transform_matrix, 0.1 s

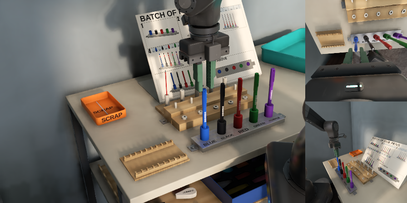R 325 -152 174, 0 0 -100, -78 -62 0, 22. Camera 257 629 550, 22 -85 -47, -97 -21 -7
matrix: 0.624 -0.782 -0.002 0.325 -0.782 -0.624 -0.001 -0.152 0.000 0.002 -1.000 0.174; gripper: 0.022

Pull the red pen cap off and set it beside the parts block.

matrix: 0.623 -0.782 -0.003 0.311 -0.782 -0.623 -0.001 -0.162 -0.002 0.003 -1.000 0.192
